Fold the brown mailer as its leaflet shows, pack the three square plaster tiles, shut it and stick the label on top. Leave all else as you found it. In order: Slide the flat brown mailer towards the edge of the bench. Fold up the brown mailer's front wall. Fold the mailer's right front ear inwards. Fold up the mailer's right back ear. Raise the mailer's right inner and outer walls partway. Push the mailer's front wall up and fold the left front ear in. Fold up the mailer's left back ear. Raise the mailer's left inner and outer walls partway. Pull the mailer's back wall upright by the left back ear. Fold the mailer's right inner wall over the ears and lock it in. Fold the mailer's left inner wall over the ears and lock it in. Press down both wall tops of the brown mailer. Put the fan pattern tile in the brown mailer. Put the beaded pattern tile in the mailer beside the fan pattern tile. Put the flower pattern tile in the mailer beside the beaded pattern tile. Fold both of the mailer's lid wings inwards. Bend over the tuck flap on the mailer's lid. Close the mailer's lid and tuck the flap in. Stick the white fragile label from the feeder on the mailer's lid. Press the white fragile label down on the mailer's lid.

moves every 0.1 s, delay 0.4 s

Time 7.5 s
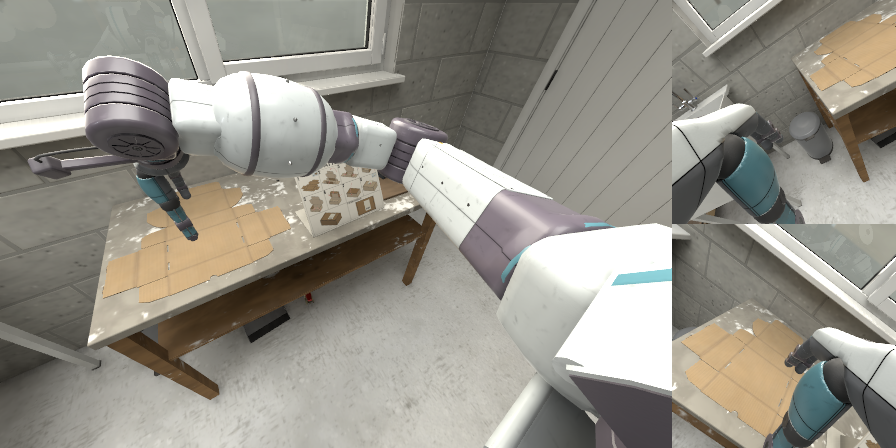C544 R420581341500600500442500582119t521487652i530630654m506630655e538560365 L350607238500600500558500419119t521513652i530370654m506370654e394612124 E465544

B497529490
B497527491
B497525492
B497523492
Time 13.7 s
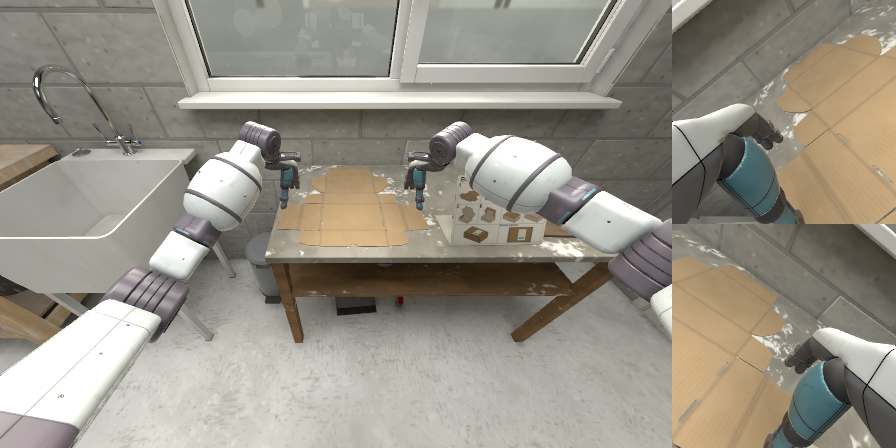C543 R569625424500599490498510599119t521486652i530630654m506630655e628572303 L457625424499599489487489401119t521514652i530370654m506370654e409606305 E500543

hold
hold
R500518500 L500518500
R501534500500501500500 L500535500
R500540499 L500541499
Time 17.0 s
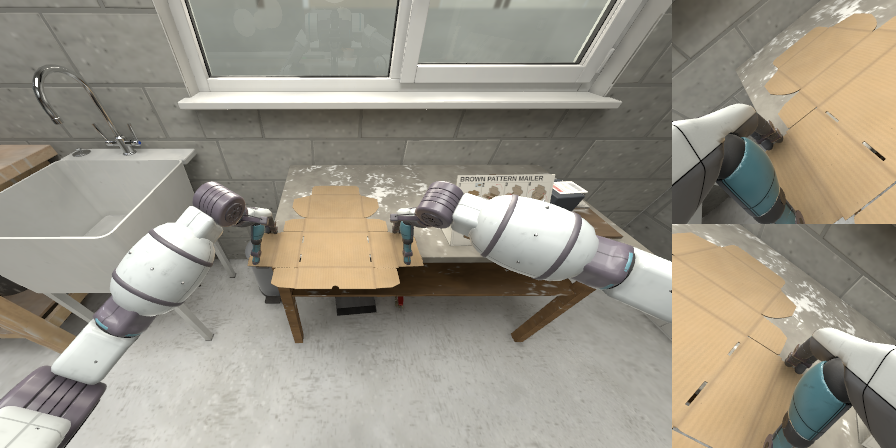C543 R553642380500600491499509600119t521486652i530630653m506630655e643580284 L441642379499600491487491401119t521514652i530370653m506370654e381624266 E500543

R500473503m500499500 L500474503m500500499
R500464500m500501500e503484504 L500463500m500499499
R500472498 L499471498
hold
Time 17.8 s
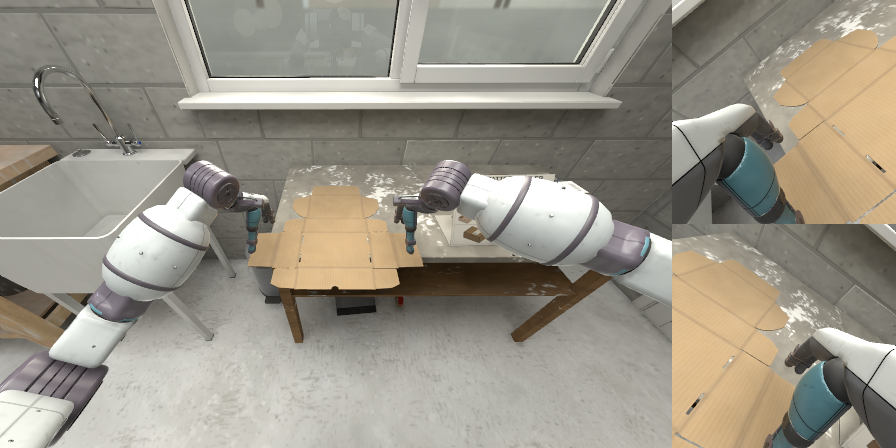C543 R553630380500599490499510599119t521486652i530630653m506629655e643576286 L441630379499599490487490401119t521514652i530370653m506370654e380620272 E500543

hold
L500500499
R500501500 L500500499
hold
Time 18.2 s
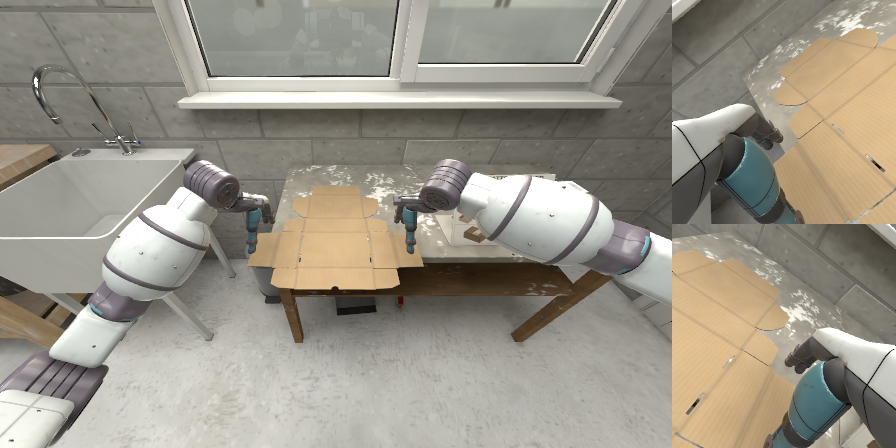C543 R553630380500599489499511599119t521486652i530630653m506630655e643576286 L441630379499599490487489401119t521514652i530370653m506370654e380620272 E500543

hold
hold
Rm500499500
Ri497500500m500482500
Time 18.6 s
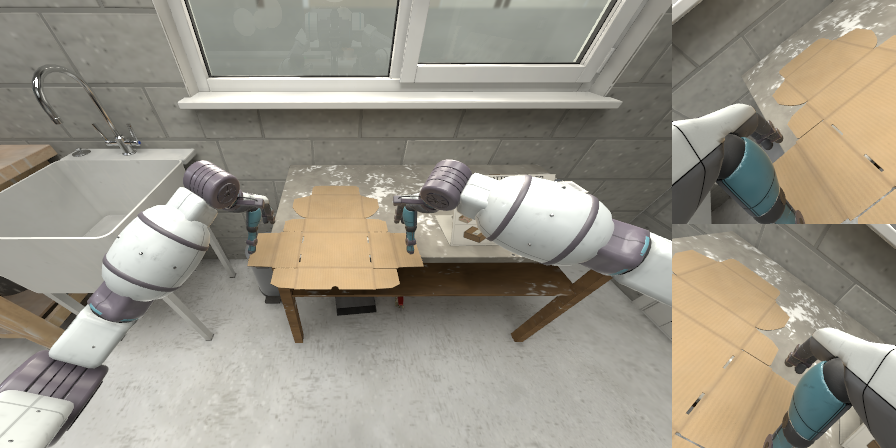C543 R553630380500599489499511599119t521486652i530630653m506630655e643576286 L441630379499599490487489401119t521514652i530370653m506370654e380620271 E500543

Ri495500500m500450484
Ri493500499m501433457
Ri494500499m502447443
Rm502475456
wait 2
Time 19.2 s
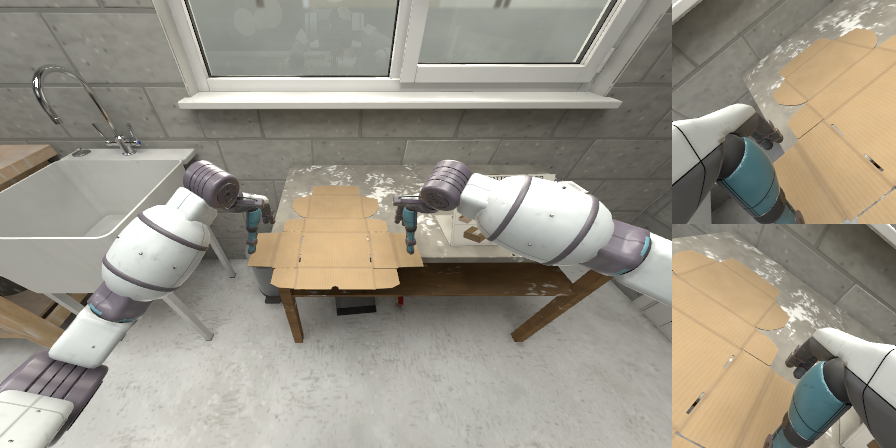C543 R553630380500599489499511599105t521486652i526629653m506593647e643576286 L441630379499599489487489401119t521514652i530370653m506370654e380620271 E500543

Rm500500498
Rt500501500i500495502
R493500493503496501500t500504501i500489502 L508500501501508500500
R484501484508490502500t500507501i500486502 L520501503502520499500
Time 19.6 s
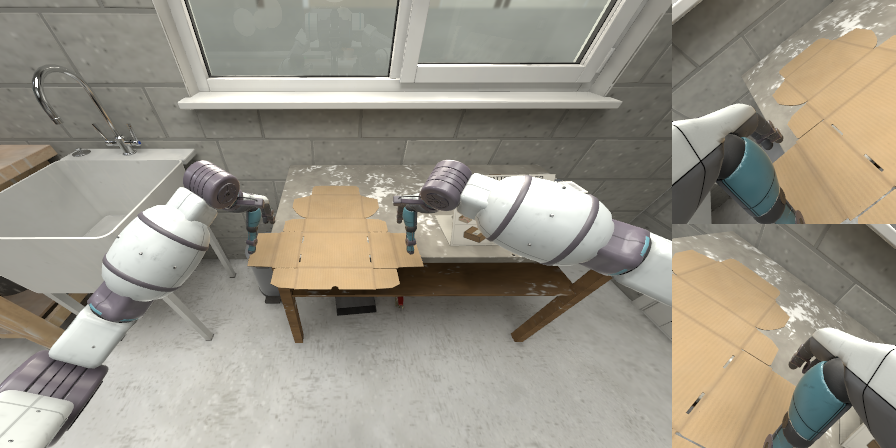C543 R553630380500599489499511599085t522486652i521630652m508554594e643576286 L441630379499599489487489401119t521514652i530370653m506370654e380620271 E500543

R479501478512487503500t500509501i500487500 L528501505502528498500
R477501477512486503500t500510501i500489500 L530500505502530497500
R477502477512486504500t500510500i500490500 L530501505502530497500
R477503477512486504500t499511500i500490495 L529502505502530497500
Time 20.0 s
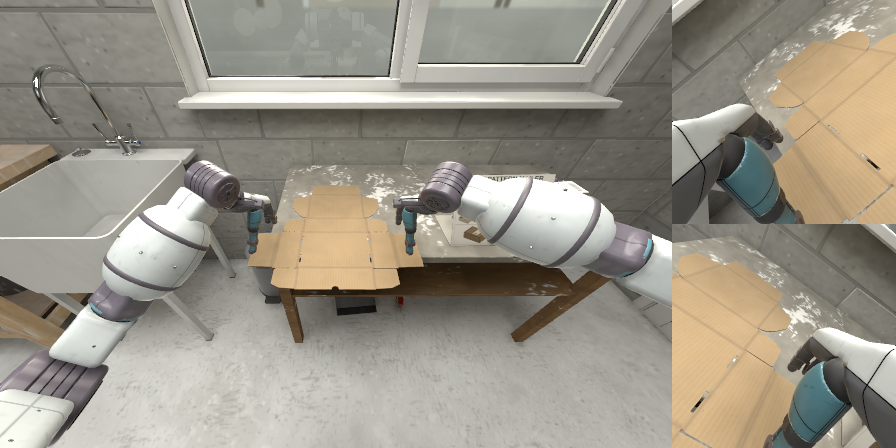C543 R550630378499600494493506600076t522490653i521618655m508554593e645576283 L445630379498600491475491404119t521514652i530370653m506370654e381620272 E500543

R476502477512486504500t499511500i501489489e510504482 L529501506501530497500
R476502477512486504500t500509498i502490484e508504484 L530501505501530496500
R475503477511487504500t501510493i503491486 L530501506502530496500
R474505478510489504500t502510486i502491491 L529502505502529497500
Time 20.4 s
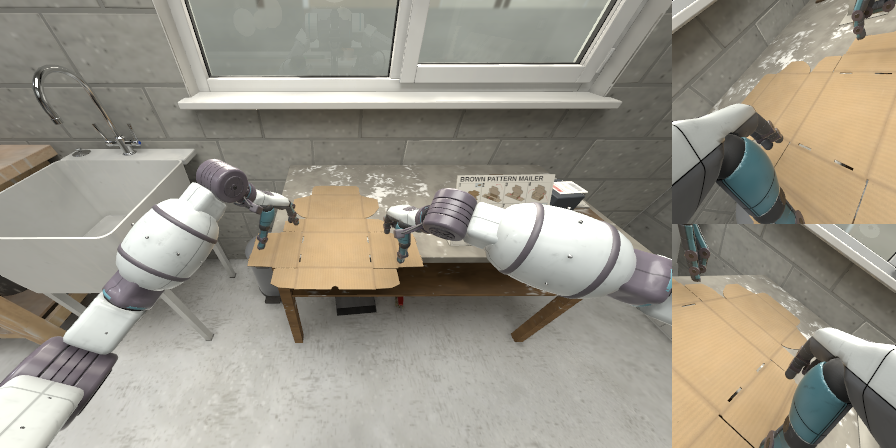C543 R540631369495599512473487596056t522503653i521604654m508554593e649579276 L457631381497600495437494423119t521514652i530370653m506370654e384618278 E500543

R474505481508490504500t502511482i501497497 L527508505501527497500
R473505482507492504500t501509486i500498499 L523518505501524497500
R473505484506494503500t501509493i501497500 L515526503501515498500
R473506485505495503500t500503498i500497500 L506528501500506499500
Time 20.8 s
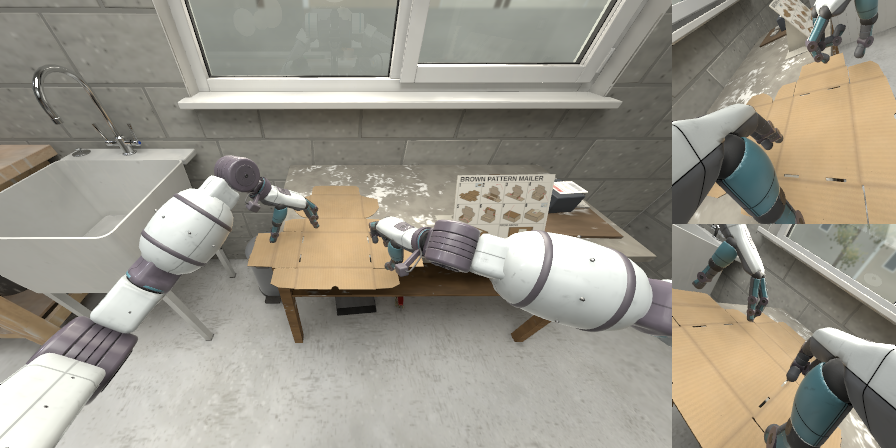C543 R530631360487596526458471586035t523517647i525590636m508554593e651582270 L470631384499600498410499456119t521514652i530370653m506370654e390616287 E500543

R472506486504496503500e490517503 L500526499500501500500
R472506486503497503500t501500500e488517505 L500521500
R473505487503497502500t500501500 L500514500
R474506487503497502500t500503499i500497499m500500499
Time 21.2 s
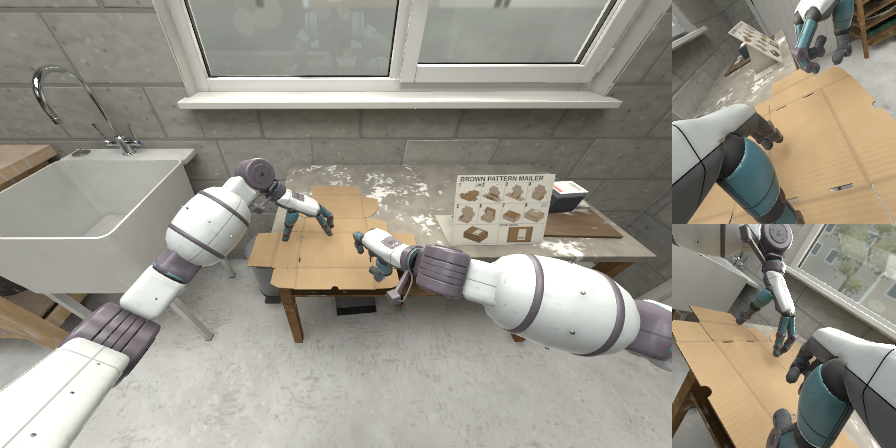C543 R518633353480592532451462578023t524528633i525587635m508554593e648590269 L476640385501600499402501478119t521514652i530370653m506370654e397617290 E500543

R473507488503498502500t500502500i500500499m501500500
R473507489503498502500i500501500m500500501
R472507489503497502500m500500501 Lm500499502
R473507488503497503500t500501500e484519502
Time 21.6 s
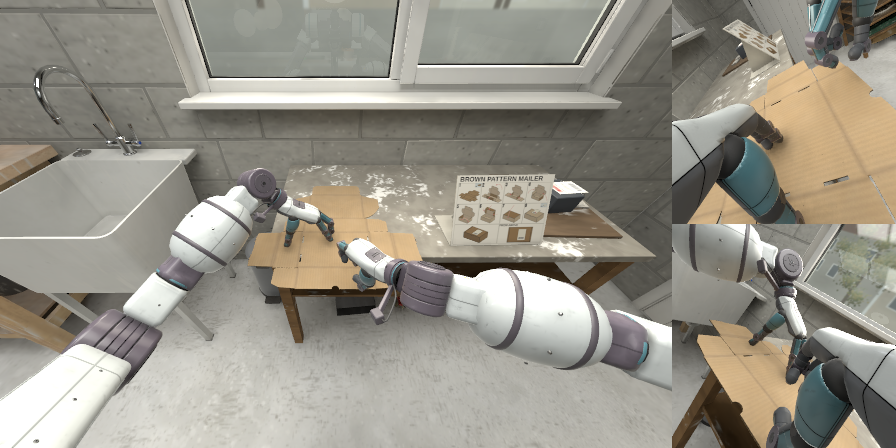C543 R507635348475590536449457574021t524529633i525586635m508554593e643597271 L476644386503600500402503479119t521514652i530370653m506370653e397619289 E500543

R473507488503497503500 Lm499499502
R473507488503497502500
R481505492502498501500 Lt501499500
R492502498 Lm499498501
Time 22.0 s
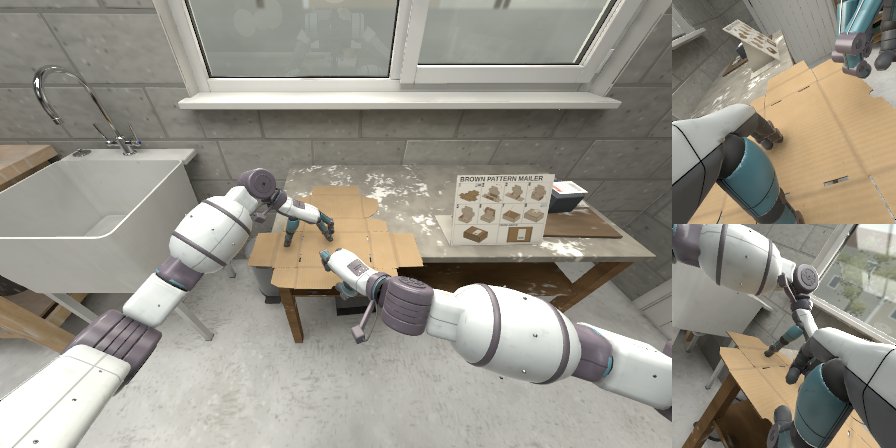C543 R495638343471588539448452570020t524530633i525586635m508554593e637606272 L477644386503600501402503479119t521514652i530370653m506370654e397619289 E500543

R499501501
hold
Lt501498501
hold
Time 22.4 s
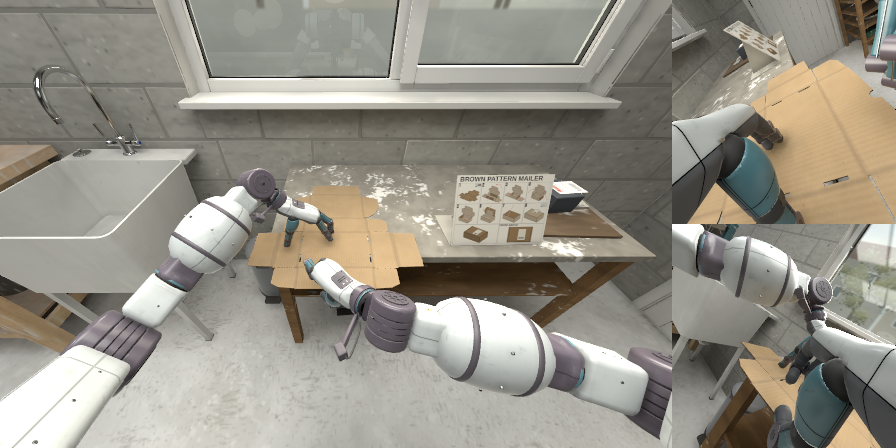C543 R488639339469586541447449567020t524530633i525587635m508554593e632612272 L477644386504600501402504479119t521514651i530370653m506370655e397619289 E500543

hold
Lm499498500
Lt501498500
hold
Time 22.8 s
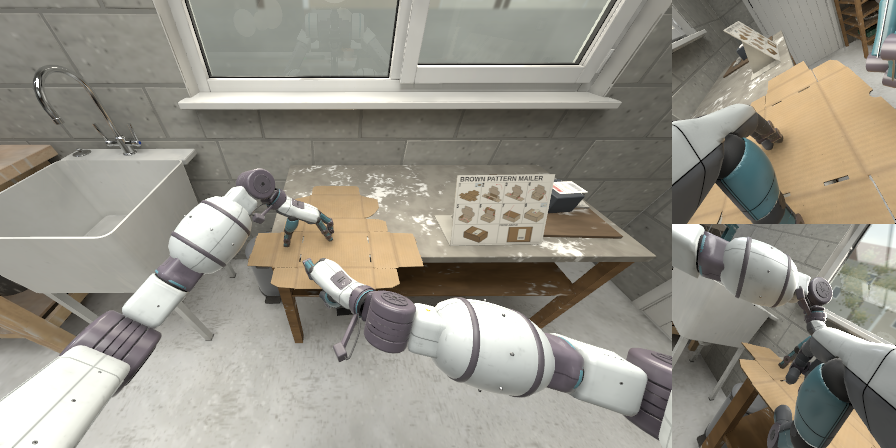C543 R487639339469586540447449567020t524530633i525587635m508554593e631612272 L476644386504600501402504479119t521514652i530370653m506370655e397619289 E500543

Lm498498500
Lm498498501
R500501502 Lt501497501
R500502503 Lt501496501
Lt501495501
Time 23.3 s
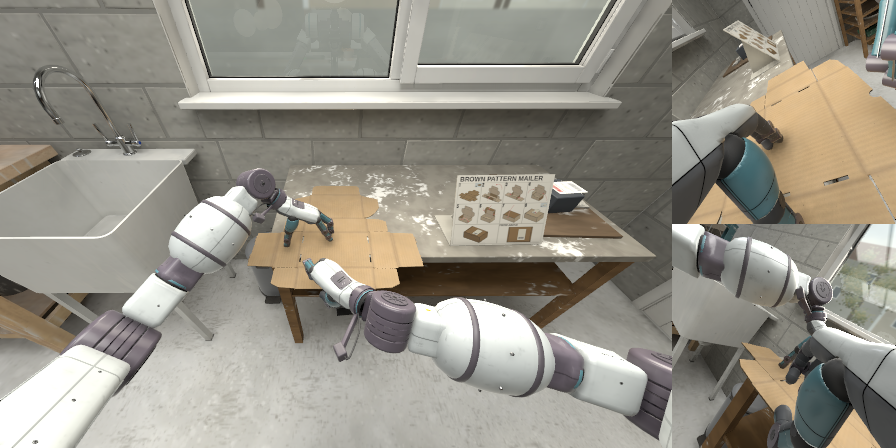C543 R487639339469586540447449567020t524530633i525587635m508554593e631612272 L476644386503600501402504479119t521514651i530370653m506370654e397619289 E500543

hold
Lt501494501
hold
hold
Ri504493503m499498491
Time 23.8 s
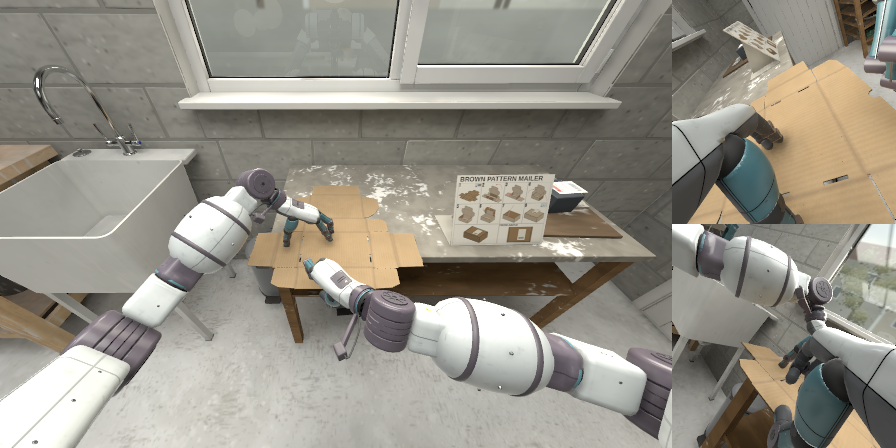C543 R487640339469586540447449567020t524530633i525587635m508554593e631612272 L476644386503600501402503479119t522513651i530370653m506369655e397619289 E500543

Ri505488495
Ri504488494m499498492
Ri503488493m500497494
Ri502489493
Ri501489492 Lm499499500
Ri499490492
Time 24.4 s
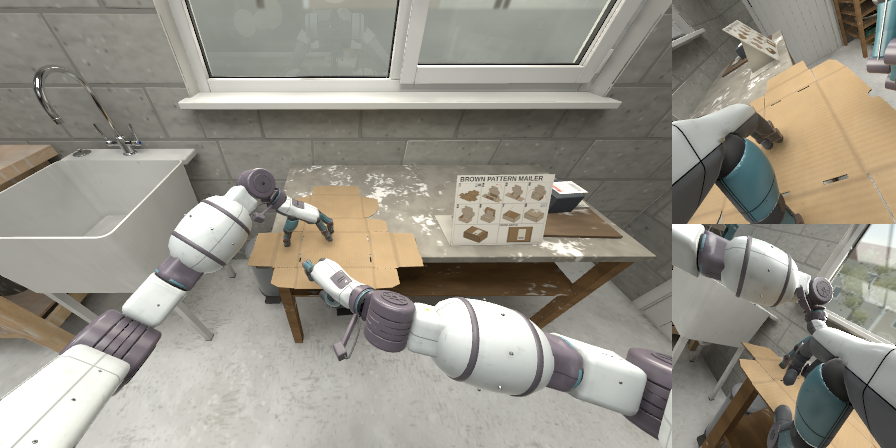C543 R487640339469586540447449567014t524530633i530577633m508553585e631612272 L476644386503600501402503479119t522511652i530370653m506369655e397618289 E500543

Ri499491491 Lm499500500
Ri499492491
Ri499492490
Ri499493490 Lm499500501
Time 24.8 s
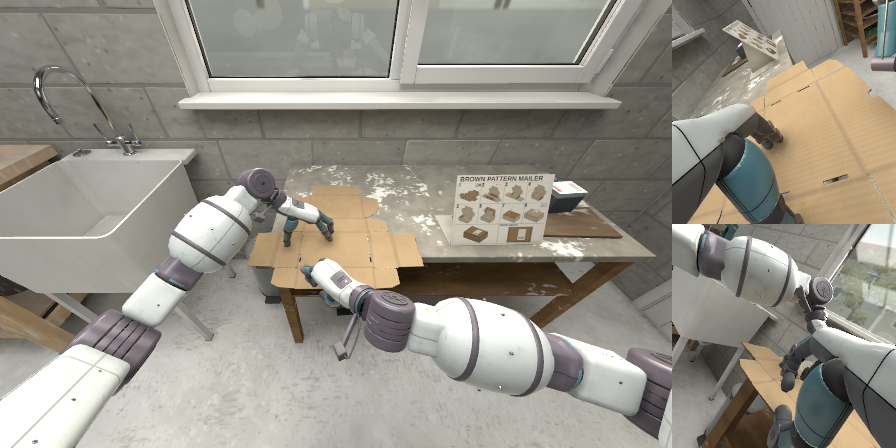C543 R487640339469586540447449567006t524531633i532564624m508550581e631612272 L476644386503600500402503479119t522511652i530370653m506369654e397618289 E500543

Ri499494490
Ri499495490
Ri499495490 Lm499501502
Ri499496490
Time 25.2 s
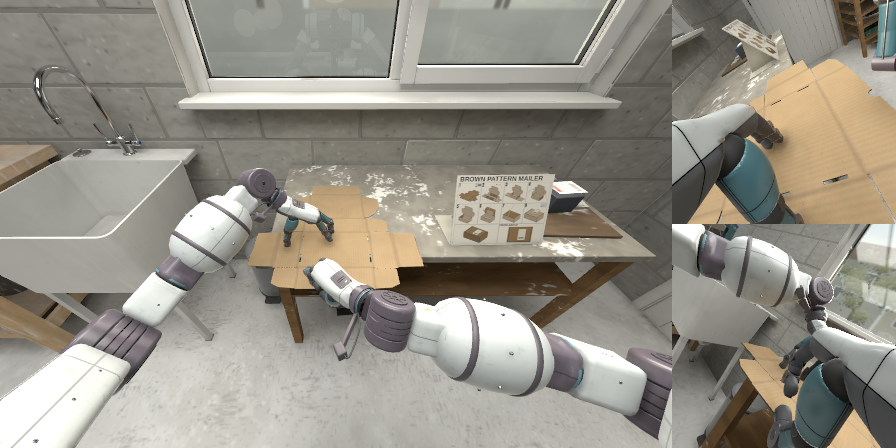C543 R487640339469586540447449567001t524531633i530553612m508550581e631612272 L476644386503600500402503479119t522511652i530370653m506369654e397618289 E500543

R500502502i500497490
R496518502i500499491
R492537504500500501500i500500493e490517491
R493538507i500502495
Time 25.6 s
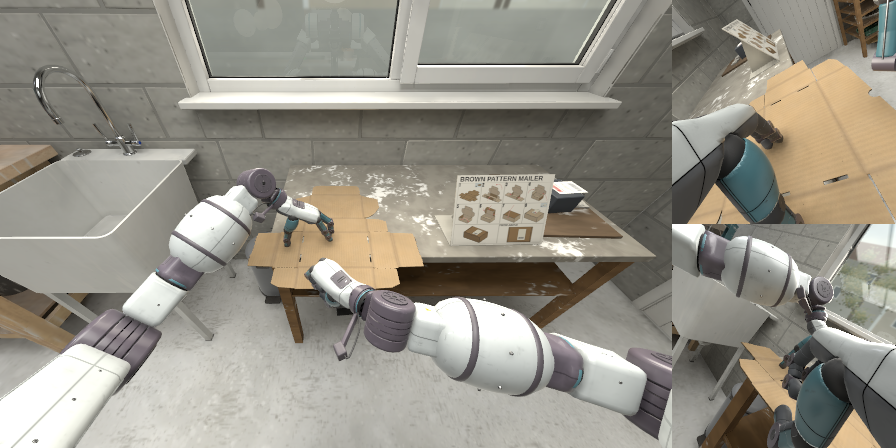C543 R487640339469586540447449567000t524530633i529546599m508550581e631612272 L476644386503600500402503479119t522511652i530370653m506369654e397618289 E500543

R497525513i500502496
R500511519i501503496
R501504524i501503497
R501499522i501503497
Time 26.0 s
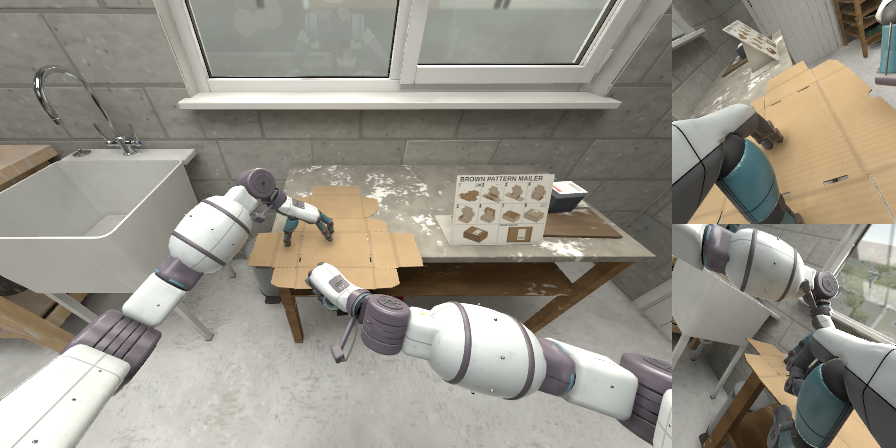C543 R485649340468586540447449567000t524530633i529545588m508550580e628617269 L476644386503600501402503479119t522511652i530370653m506369655e397618289 E500543

R500496516i500503497 Lt501498500
R500489508i500503497e501491510
R500480502 Lm498500500
R501474502
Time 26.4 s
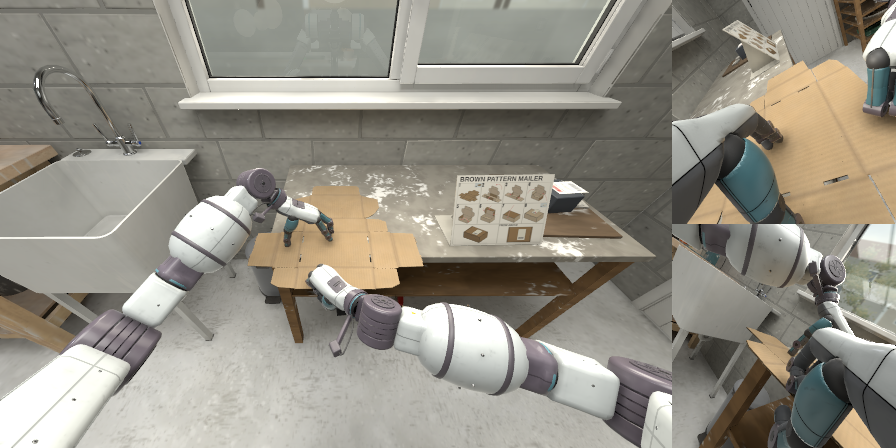C543 R485653348468586541447448567000t524530633i530548583m508550580e626617272 L476644386503600501402503479119t522511652i530370653m506370655e397618289 E500543

R501473506
R500473511
R500475515e501482518
R500477520 Lt500496501m499500501
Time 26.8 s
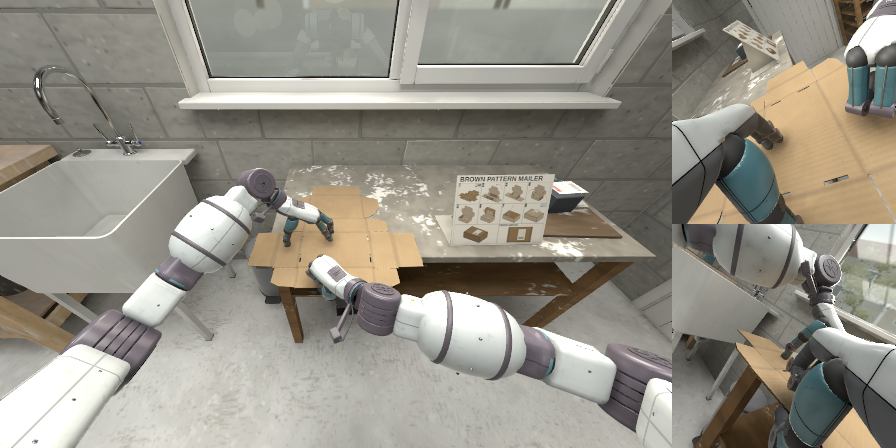C543 R485647350468585541447448567001t524529634i530552580m508550580e627613275 L476644386503600500402503479119t522512651i530370653m506370654e397618289 E500543

R501481524
R501487527 L500512502493499500500
R501492530 L499511503487500499500
R501498532 L499511504483500498500t501497501
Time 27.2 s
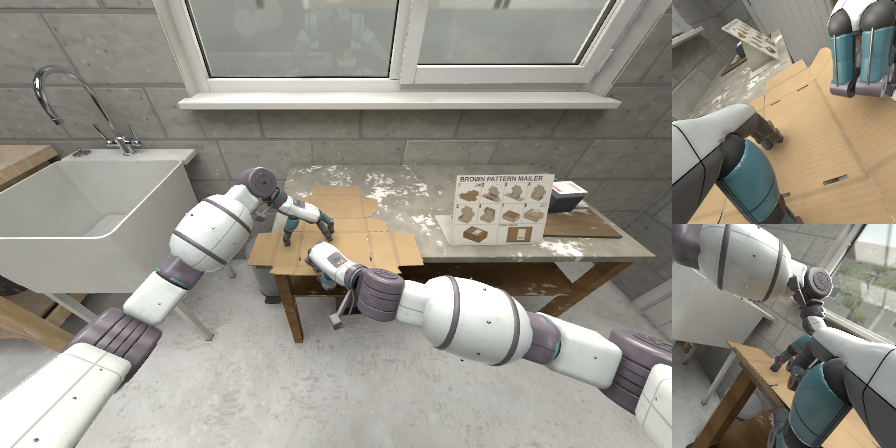C543 R485636354468585541447448567002t525528634i530552580m508550580e627608282 L476644386502600500402502479119t522512651i530370653m505370654e397618290 E500543

R501504531e494491514 L499511504482500498500
R500509529 L500511503483500499500
R500513526 L500511502485500501500m500500502
R501514521 L500511500490500502500m500500502
